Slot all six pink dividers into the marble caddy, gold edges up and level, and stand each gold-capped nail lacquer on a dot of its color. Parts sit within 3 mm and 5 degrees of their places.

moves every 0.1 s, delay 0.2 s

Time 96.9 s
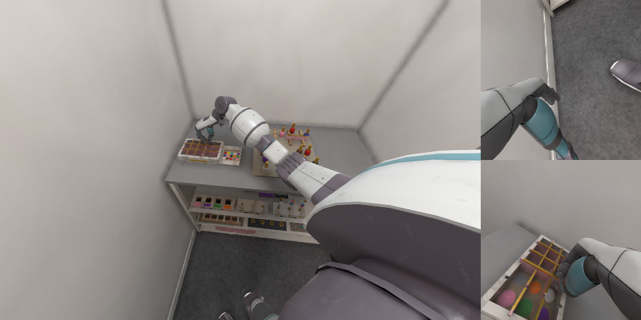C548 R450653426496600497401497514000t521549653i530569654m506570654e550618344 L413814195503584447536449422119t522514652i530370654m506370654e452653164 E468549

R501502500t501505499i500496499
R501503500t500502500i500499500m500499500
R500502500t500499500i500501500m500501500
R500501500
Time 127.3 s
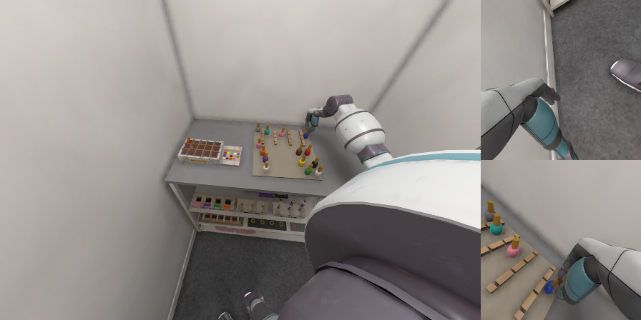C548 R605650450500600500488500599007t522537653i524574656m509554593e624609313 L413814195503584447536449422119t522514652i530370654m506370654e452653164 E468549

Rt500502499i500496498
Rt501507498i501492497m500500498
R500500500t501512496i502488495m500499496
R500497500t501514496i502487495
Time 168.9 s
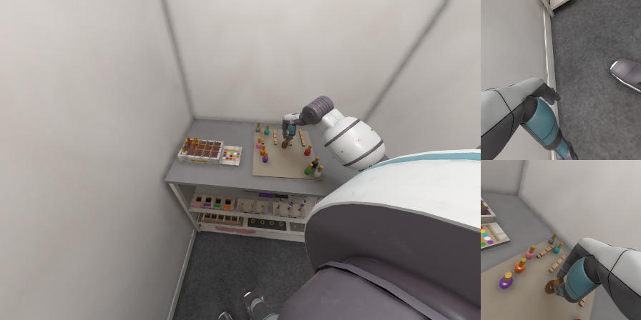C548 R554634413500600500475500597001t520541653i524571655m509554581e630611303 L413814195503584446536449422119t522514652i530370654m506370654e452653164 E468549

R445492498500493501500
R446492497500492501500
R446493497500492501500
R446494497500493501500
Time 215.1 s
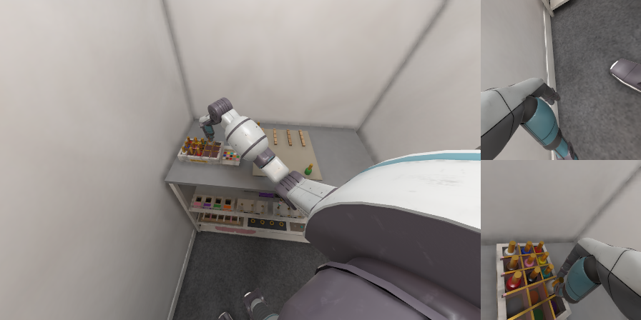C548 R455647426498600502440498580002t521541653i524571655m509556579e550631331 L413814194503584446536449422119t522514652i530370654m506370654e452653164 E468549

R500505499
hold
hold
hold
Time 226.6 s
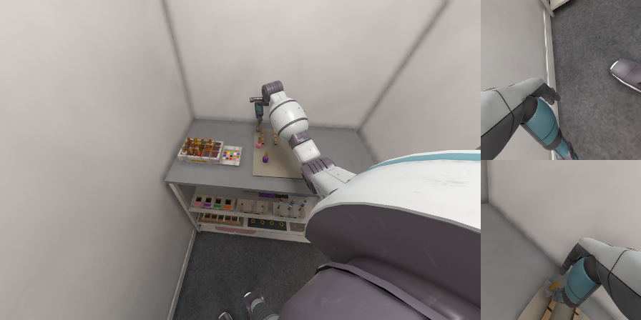C548 R529643467500600499488501599019t521531653i523585655m509554593e573619340 L413814194503584446536449422119t522514652i530370654m506370654e452653163 E468549

hold
R499509498t500501500i500498500
R499517498t500504500i500495500
R500518498
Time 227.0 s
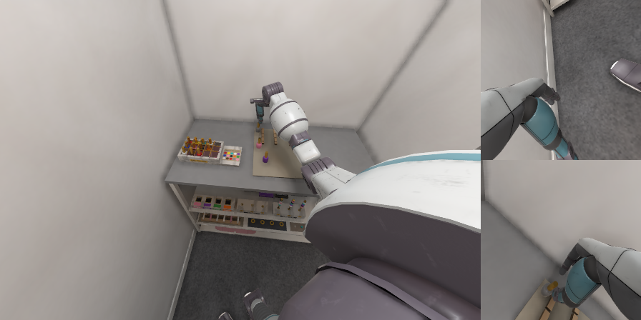C548 R529644468500600500488500599019t521531653i523585655m509554593e573619339 L413814195503584447536449422119t522514652i530370654m506370654e452653164 E468549

R500510500t500504500i501495500
R500506500t500503500i501495500
Rt500503500i501495500
R500502500t500503500i500495500
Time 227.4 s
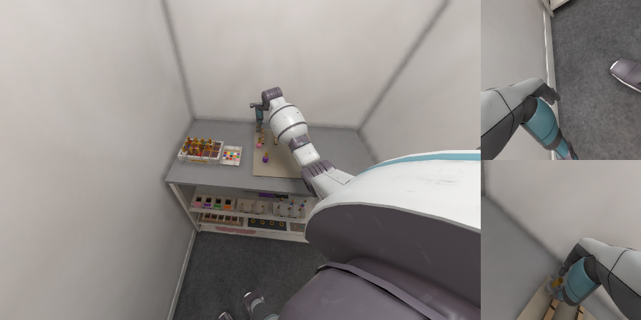C548 R529650467500600500488500599012t521535653i523579655m509554593e573621338 L413814195503584447536449422119t522514652i530370654m506370654e452653164 E468549

Rt500504500i500495500
Rt500504500i500495500
Rt500504500i501495500
R500499500t499500500i500498500
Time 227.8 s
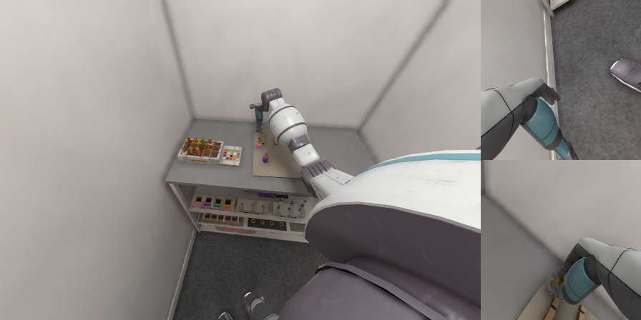C548 R529651467500600500488500599005t522539653i524573655m509554593e573621338 L413814194503584447536449422119t522514652i530370654m506370654e452653164 E468549

R500498500t500505499i501494498m500500498
R500494500t501510497i502490496m500499496
R499489499t502513496i502488495
R494484495500498500500i502489496m500500496
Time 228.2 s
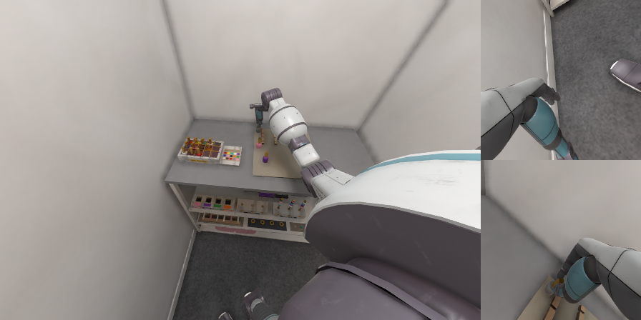C548 R529650467500600500488500599003t521539653i524571655m509554592e573621338 L414814194503584446536449422119t522514652i530370654m506370654e452653163 E468549

R487481489500496500500t502513496i502488496m500500496
R475479479500493500500t501512497m500500496
R465480471500491500500i502487496m500500496
R460482467500490501500m500500496
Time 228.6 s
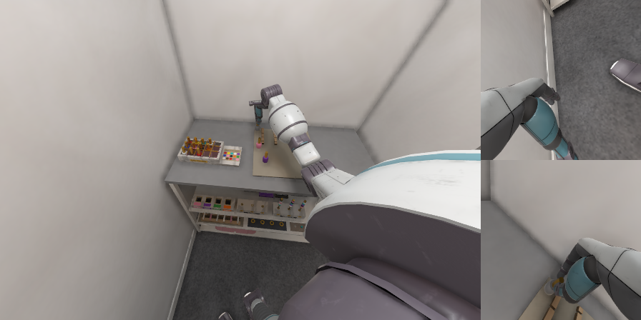C548 R525643464500600500485500599001t522541653i525571655m509554587e574621337 L413814194503584447536449422119t522514652i530370654m506370654e452653163 E468549

R458484466500489501500
R457486465500488500500m500500496
R456488464499488500500
R456489464499488501500
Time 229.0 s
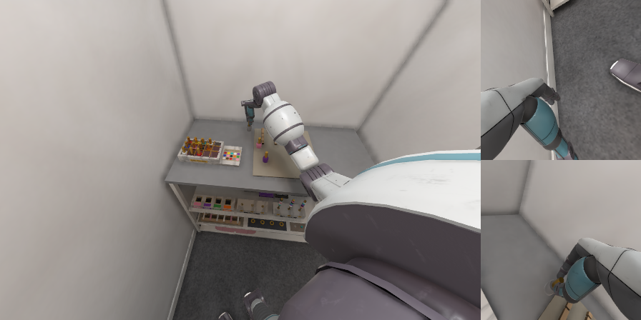C548 R508636450500600501470498595002t521540653i525571655m509554582e572624334 L413814194503584447536449422119t522514652i530370654m506370654e452653164 E468549

R456490465499488501500t502513497m500502498
R455492464500489501500
R455492464500489501500
R456494464499488500500
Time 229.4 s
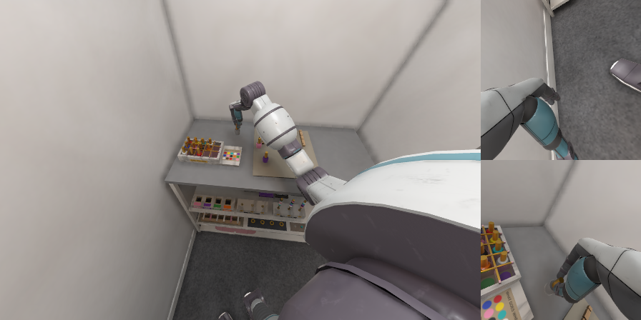C548 R490631435499600501454498589002t521541653i525571655m509555579e567627333 L413814194503584446536449422119t522514652i530370654m506370654e452653164 E468549

R456494464499488500500
R456497464500488500500
R456499464500488501500
R457503465500489501500
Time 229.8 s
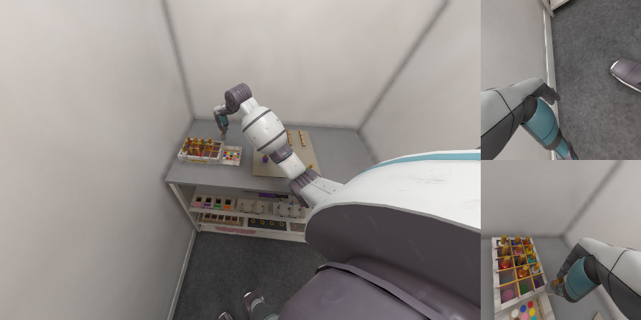C548 R471629420499600502440498580002t521541653i525571655m509556579e561629332 L413814194503584446536449422119t522514652i530370654m506370654e452653164 E468549

R461508469500490501500
R475517480499493500500
R490521492
R498515498499499501500
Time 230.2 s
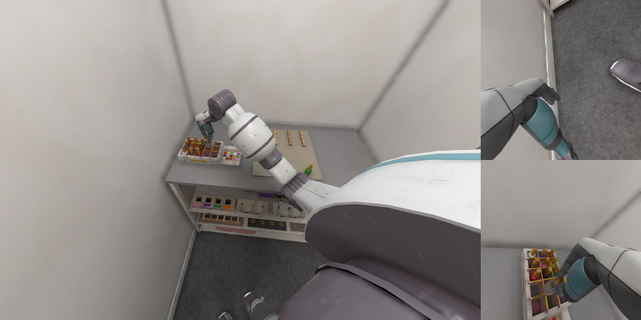C548 R454631406498600502428497569002t521541653i525571655m509556579e554632329 L414814194503584446536449422119t522514652i530370654m506370654e452653164 E468549

hold
hold
R500500500
hold
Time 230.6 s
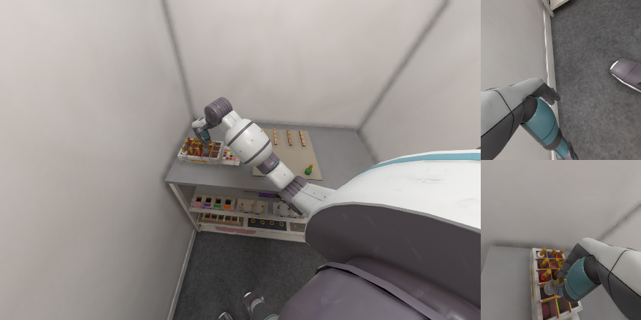C548 R452636405498600501427497568002t521541653i525571655m509556579e554633327 L413814194503584447536449422119t522514652i530370654m506370654e452653163 E468549

hold
R501508500
R501517500500500499500
R500524500
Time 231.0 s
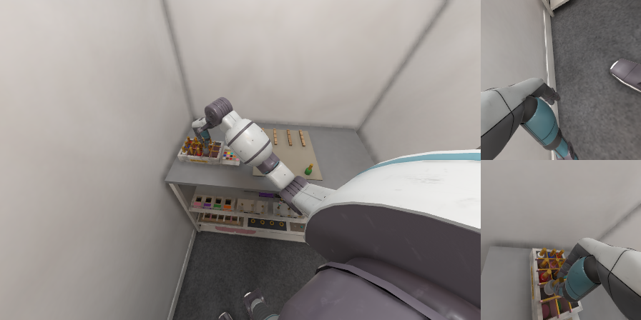C548 R452636405498600501427497568002t521541653i525571655m509556579e555634327 L413814194503584447536449422119t522514652i530370654m506370654e452653164 E468549

R499523500
R500520499t503513496i502488496
R500515500
R500508500
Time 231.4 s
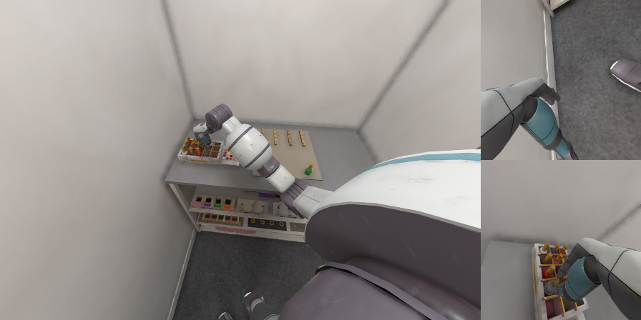C548 R453646405499600501427498568002t521541653i525571655m509556579e556636324 L414814194503584446536449422119t522514652i530370654m506370654e452653163 E468549

hold
hold
R500502500
hold
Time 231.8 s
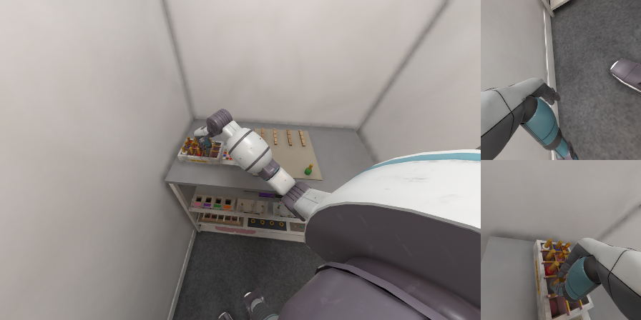C548 R452648405499600501427498568002t522541653i525571655m509556579e556636323 L413814195503584447536449422119t522514652i530370654m506370654e452653164 E468549

hold
Rt501506498i500494498
Rt500499500i500499500
Ri500501500
hold
Rt500499500i500501500
R500499500i500501500
R500495500t501495500i500505500m500500501
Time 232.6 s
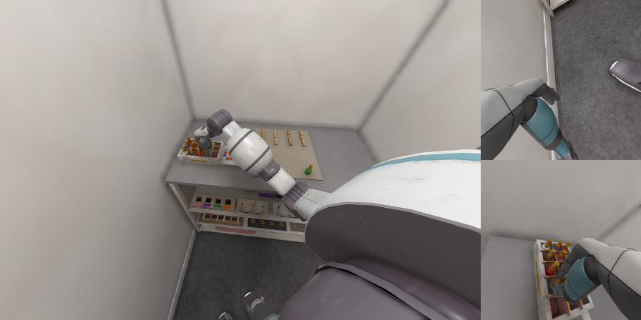C548 R452649405499600501427498568005t522539653i525573655m509556579e556637323 L414814194503584446536449422119t522514652i530370654m506370654e452653163 E468549

R500490500t500492500i498511499m500500502
R500482500t500491500i498511499m500498509
R503477500500501500500t499495500m500498510
R516480500500504500500t499499500m500498509
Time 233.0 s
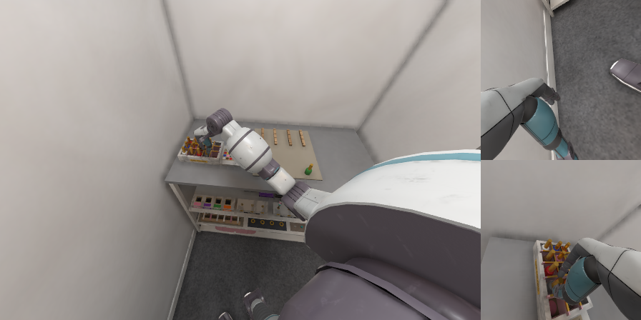C548 R453646405499600501427498568014t522533653i524580655m509556580e556636324 L413814194503584447536449422119t522514652i530370654m506370654e452653163 E468549

R531488499500508500500
R545494498500511500500t500501500m500500503
R552496497500512500500m500501502
R554498497499513499500m499501502
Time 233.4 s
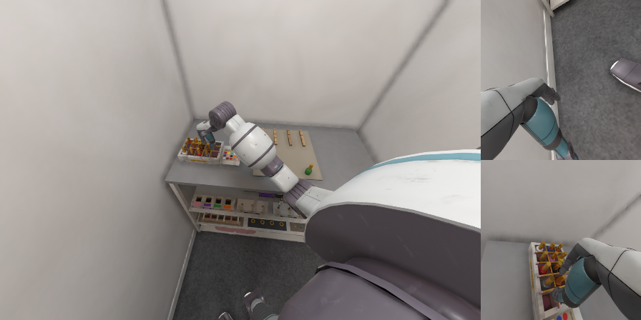C548 R461639404498600502433498574019t521531653i523585654m509553590e563636323 L414814194503584446536449422119t522514652i530370654m506370654e452653163 E468549

R554500498499514499500
R554501498499514499500
R555502498499513499500m500500501
R555502498499513499500
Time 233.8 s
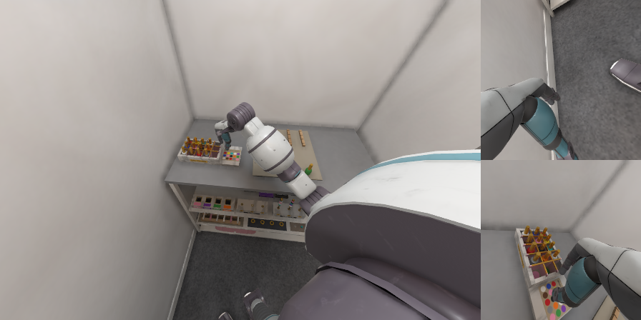C548 R484638403499600501448498586019t521531653i523585654m508554592e578638315 L413814194503584447536449422119t522514652i530370654m506370654e452653163 E468549

R555503498500514499500
R554504497500514499500
R554505497499513499500
R553506498499513500500
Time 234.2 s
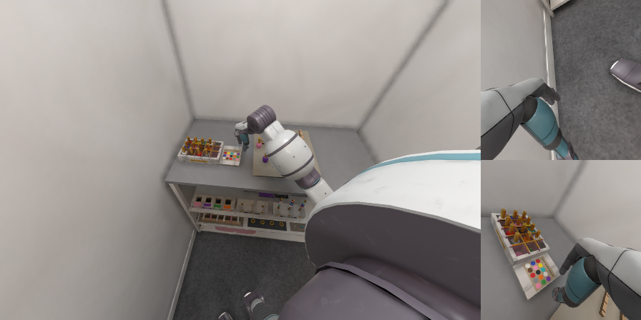C548 R507639402499600501466499594019t521531653i523586654m508554593e591638305 L413814194503584447536449422119t522514652i530370654m506370654e452653163 E468549

R549508498499512499500
R539509499500510499500
R526508499500507499500
R513506500
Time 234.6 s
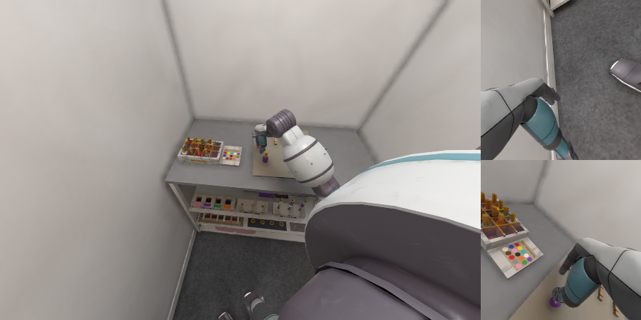C548 R529642401499600500484500599019t521531653i523586654m508554593e599638295 L413814194503584447536449422119t522514652i530370654m506370654e452653164 E468549

hold
hold
hold
R501508499t500501500
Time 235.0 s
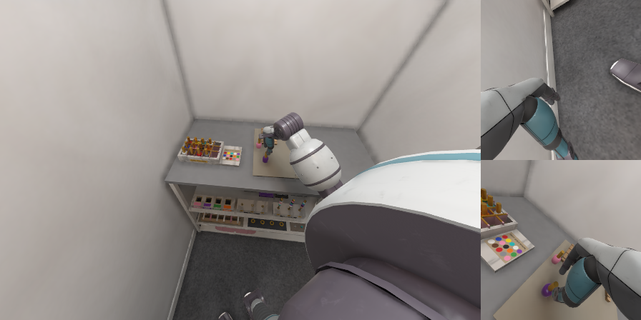C548 R534644401499600500488500599019t521531653i523586654m508554593e601638293 L413814194503584447536449422119t522514652i530370654m506370654e452653164 E468549

R501516498t500505500i500497500
R501517498
R500512499t500504500i500497500
R500507500t500504500i500497500
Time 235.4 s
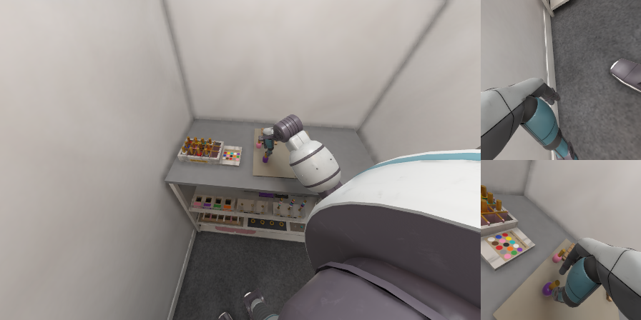C548 R534648400500600500488500599016t522533653i523584654m508554593e601639290 L414814194503584446536449422119t522514652i530370654m506370654e452653164 E468549

R500504500i500497500
Rt500504500i501497500
Rt500504500i501496500
hold
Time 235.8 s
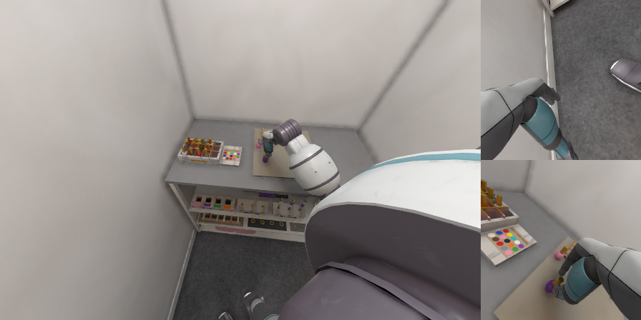C548 R534650400500600500488500599009t522538653i523581654m508554593e601640289 L413814194503584447536449422119t522514652i530370654m506370654e452653164 E468549

Rt500504500i500497500
R500499500t500504500i500497500
R500498500t500504500i500497500
R500494500t499500500i500501500
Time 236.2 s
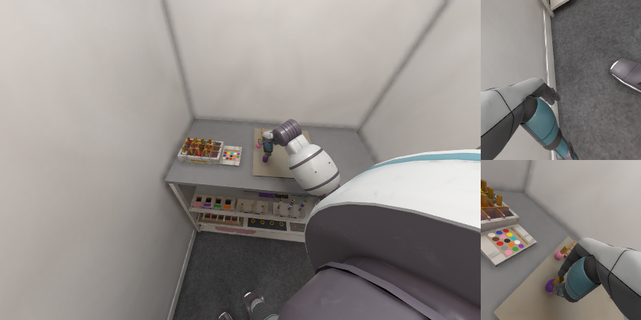C548 R534650400500600500488500599003t522542653i524577655m508554593e601640289 L413814194503584447536449422119t522514652i530370654m506370654e452653164 E468549

R499489500t500504499i500496499m500500499
R494485502500499500500t500509497i501491497m500499496
R486482505500497500500t501513496i502487497
R473482510500494500500m500500496
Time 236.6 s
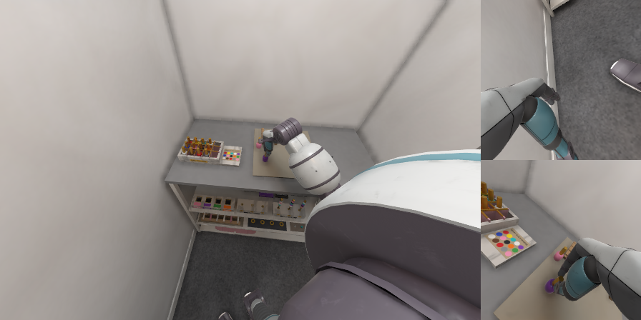C548 R534647400500600500488500599000t522544653i524576654m508554593e601639292 L413814195503584447536449422119t522514652i530370654m506370654e452653164 E468549

R462483514500492500500m500500496
R454486516500490500500t500493502i499506502m500501504
R452488516501489500500t499497502i499503502
R451490517501489501500t499499502i499501502
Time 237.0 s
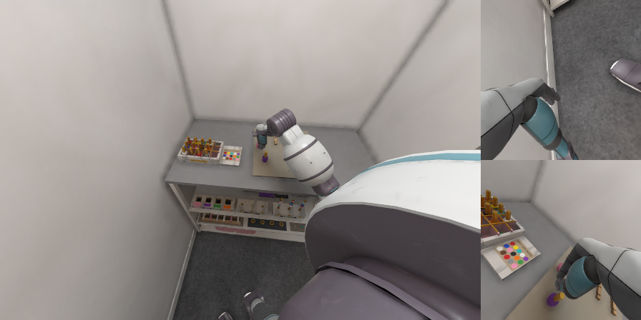C548 R521640405500600500479500598000t522551651i525568653m508554587e593637305 L413814194503584446536449422119t522514652i530370654m506370654e452653164 E468549

R464493512500492501500i500497501
R483497505t500504500i500495500
Rt500501500
R501500499501500501500t501506498i501493498m500500499
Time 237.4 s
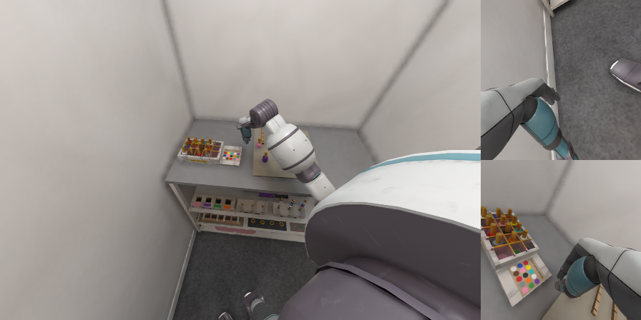C548 R505636411500600500466500594000t521549653i524570655m508554593e585635315 L414814194503584446536449422119t522514652i530370654m506370654e452653163 E468549

R501500500t501511496i502488496m500499496
Rt501512496
R500500500t501506498i501494498m500500497
R508497497500502500500t500500499i500500499
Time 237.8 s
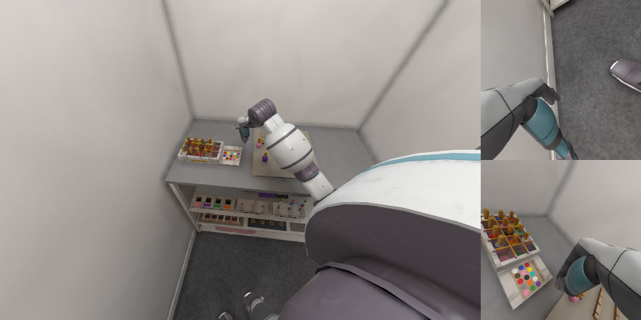C548 R504636411499600501466499594000t521551653i525566655m508554590e585636314 L413814195503584447536449422119t522514652i530370654m506370654e452653164 E468549

R519495493500504500500t500489500i499511500m500500502
R534498489500507500500t501483500i498518501m500500504
R545505485499510500500t500481501i498517501
R549511484499511499500
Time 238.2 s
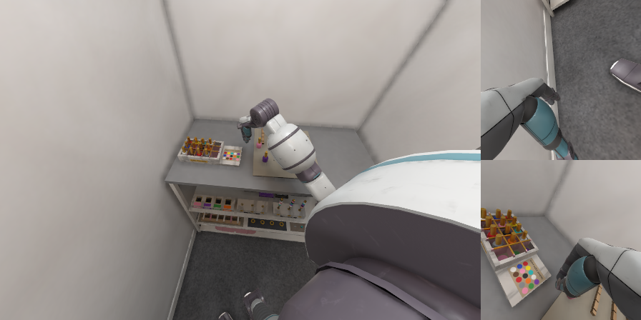C548 R509635409499600501469499595000t521547652i524572655m508554590e590636310 L414814194503584447536449422119t522514652i530370654m506370654e452653163 E468549

R547515485499511499500
R536516489499508499500t500498500
R524516492500505499500i500501499
R512510496500503499500
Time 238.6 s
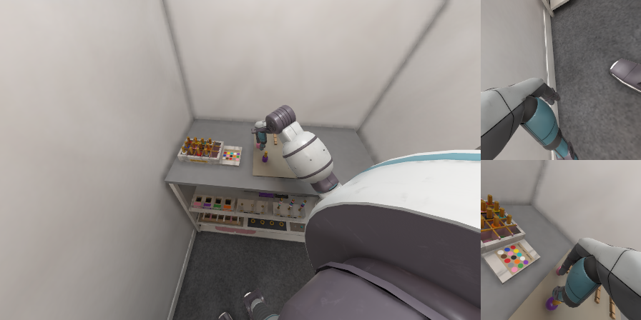C548 R529640403499600500485500599019t521531653i523585656m508554593e599638297 L413814194503584447536449422119t522514652i530370654m506370654e452653164 E468549

hold
hold
hold
R501510500t500501500
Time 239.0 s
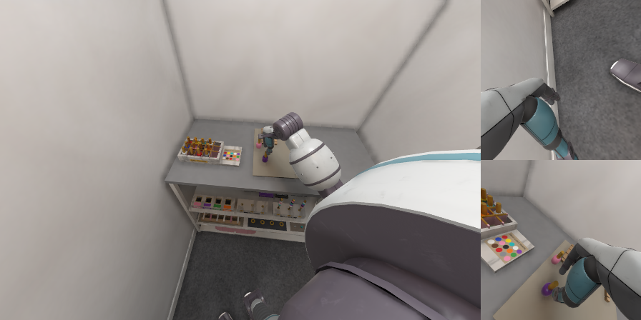C548 R534643401500600500488500599019t521531653i523586655m508554593e601638294 L413814195503584447536449422119t522514652i530370654m506370654e452653164 E468549

R501518500t500505500i500497500
R501518500
R500512500t500504500
R500507500t500504500i500497500
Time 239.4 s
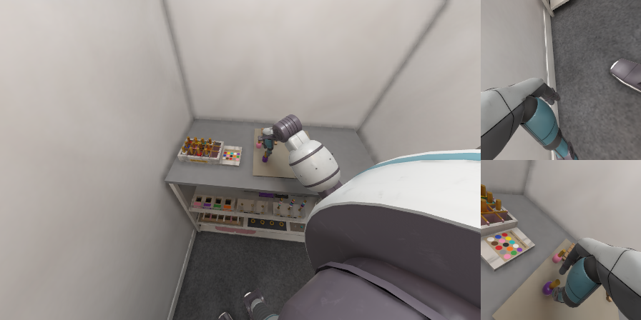C548 R534648401500600500488500599016t521533653i523585655m508554593e601639291 L414814194503584446536449422119t522514652i530370654m506370654e452653163 E468549

R500504500i500497500
Rt500504500i500497500
Rt500504500i500497500
R500500500t500504500i500497500
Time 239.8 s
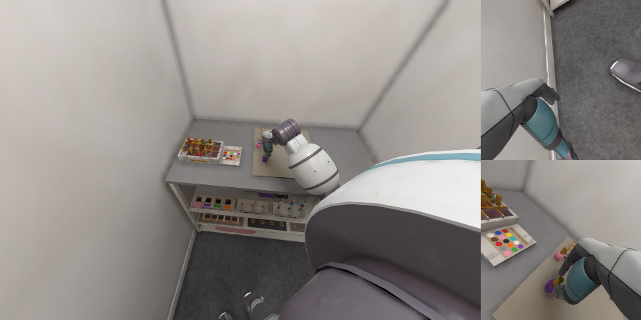C548 R534651401500600500488500599010t521538653i523581655m508554593e601640290 L413814194503584447536449422119t522514652i530370654m506370654e452653164 E468549

Rt500504500i501497500
R500499500t500504500i501496500
R500498500t500504500
R500494500t500504500i500496500
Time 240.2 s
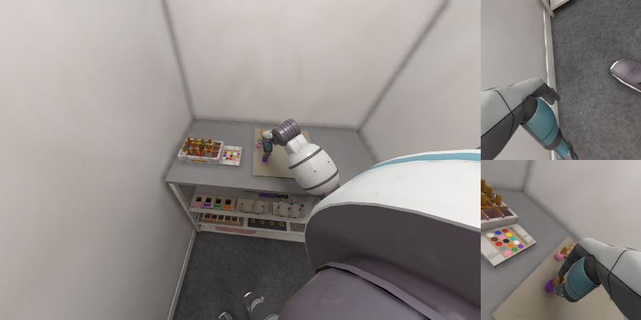C548 R534651401500600500488500599004t522542653i524578655m508554593e601640290 L413814194503584447536449422119t522514652i530370654m506370654e452653164 E468549

R499489501t500502499i500498499
R494484502500499500500t501507498i501493498m500500497
R486483504500497500500t501511496i502488496m500499496
R473482509500494500500t501512496
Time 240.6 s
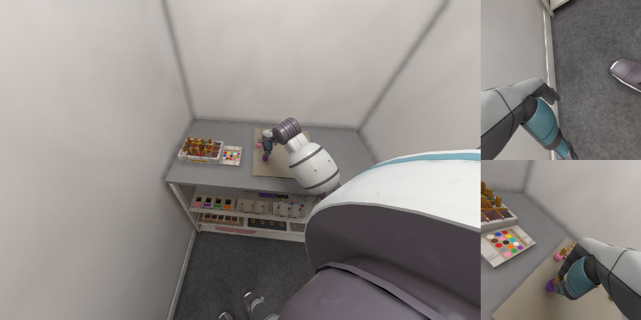C548 R534647401500600500488500599001t522544653i524576655m508554593e600639293 L413814194503584447536449422119t522514652i530370654m506370654e452653164 E468549

R462482513500491500500t501512496i502488496m500500496
R454485515500490500500m500500496
R452488516500490501500m500500496
R451490516501489501500m500500496
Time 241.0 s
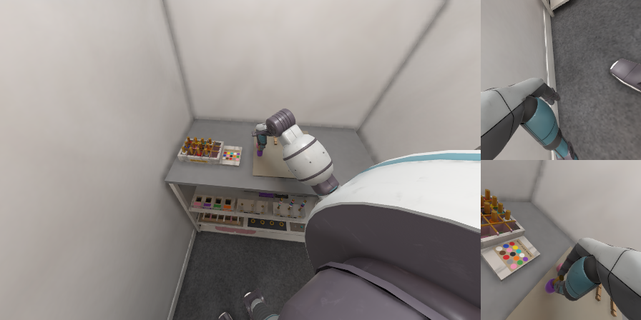C548 R521640406500600500478500598000t522545653i524575654m508554587e593637305 L413814194503584446536449422119t522514652i530370654m506370654e452653164 E468549

R451491516501489501500
R451493516501489501500m500500496
R450494516501489501500
R450496516501489501500m500501497
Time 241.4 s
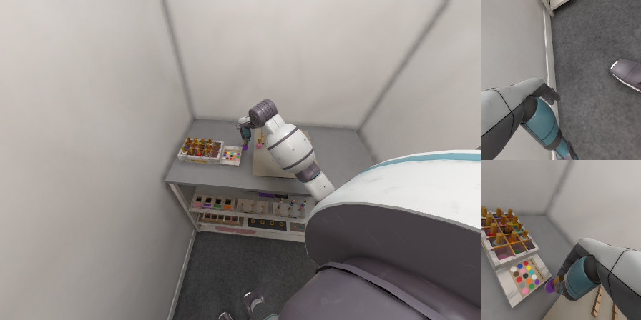C548 R500636413500600501463499593000t522545653i524575654m509554583e581634318 L413814194503584446536449422119t522514652i530370654m506370654e452653164 E468549

R450497516501489501500
R451499516501489501500
R455501515501490501500m500501499
R465504511500492501500
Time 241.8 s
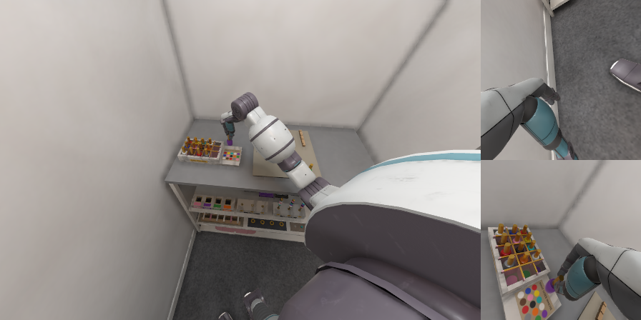C548 R479634420500600502449499586000t522545653i524575654m509555580e567631329 L414814194503584446536449422119t522514652i530370654m506370654e452653164 E468549

R476506507500495501500
R488505503
R497502501501499501500
hold
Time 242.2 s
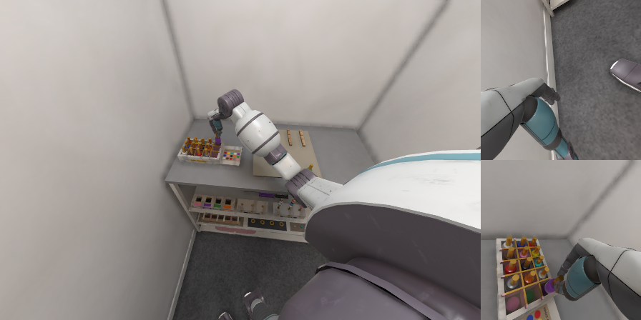C548 R466636424499600501440499580000t522545653i524575654m509556579e559629333 L414814194503584446536449422119t522514652i530370654m506370654e452653163 E468549

R501500500
R500500500500500501500
R502502499
R504504498500500502500
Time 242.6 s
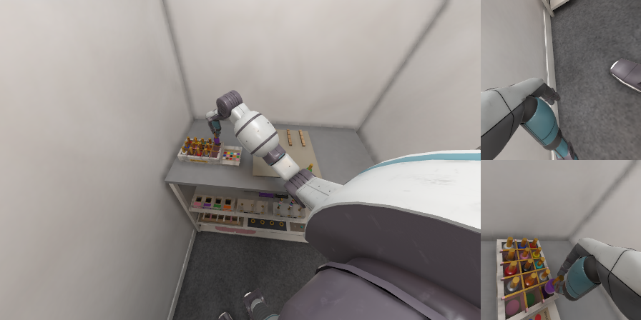C548 R466636424499600502440498580000t522545653i524575654m509556579e559629332 L413814194503584447536449422119t522514652i530370654m506370654e452653164 E468549

R503508499
R501512499
R500520500
R500523500
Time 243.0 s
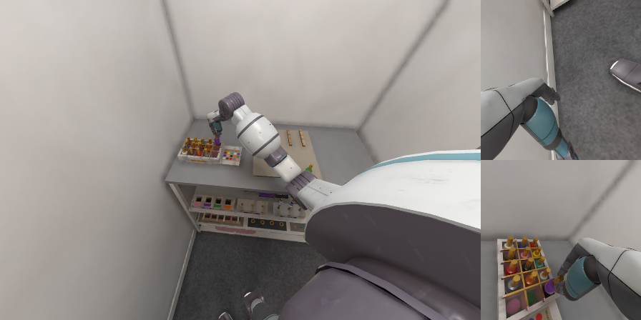C548 R467639424497600502440496580000t522545653i524575654m509556579e560631330 L413814194503584447536449422119t522514652i530370654m506370654e452653164 E468549

R500520500
R500514500
R500508500
R500504500
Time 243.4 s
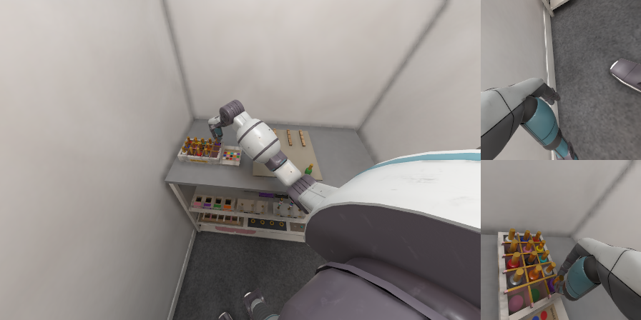C548 R467647424497600502440497580000t522545653i524575654m509556579e561633327 L413814194503584446536449422119t522514652i530370654m506370654e452653163 E468549

R500501500
hold
hold
Rt501506498i500494498
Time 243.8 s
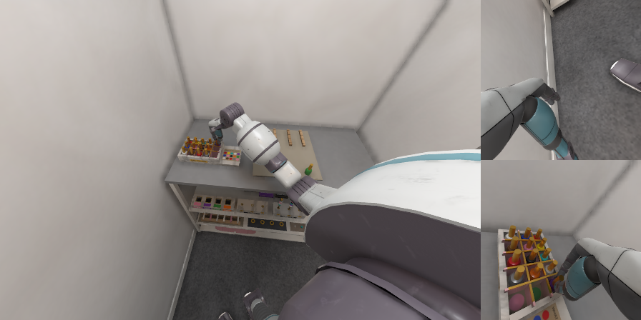C548 R467649424497600502440496580000t521545653i524575654m509556579e561633327 L413814194503584447536449422119t522514652i530370654m506370654e452653164 E468549

Rt500499500i500499500
Ri500501500
hold
Rt500499500i500501500
R500500500i500501500
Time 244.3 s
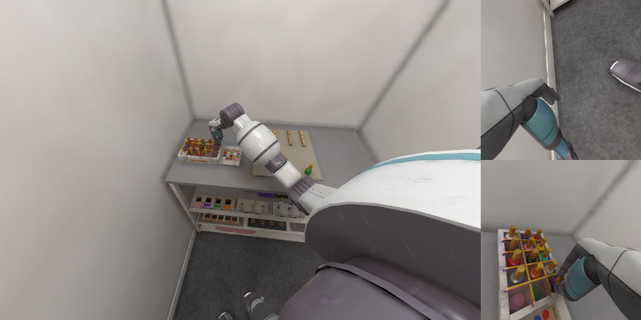C548 R467649424497600502440496580003t521543653i524577655m509556579e561633327 L414814194503584446536449422119t522514652i530370654m506370654e452653164 E468549

R500495500t500494500i499505500m500500501
R500490500t500489500i498510500m500499506
R500482500i498508500m500500507
R502477499t500493500i499504500m500500507
R513477495499502500500i500499500m500500503
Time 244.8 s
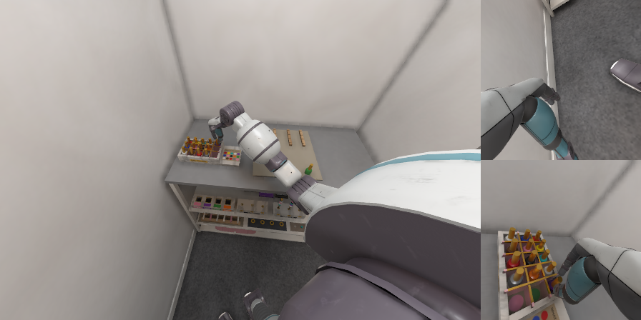C548 R467645423497600502440496580016t521534653i523586655m509555584e561632328 L413814194503584447536449422119t522514652i530370654m506370654e452653163 E468549

R527480491499504500500m500500503
R541486486500505500500m500500503
R549489482500506500500
R552493480499506499500m500500503
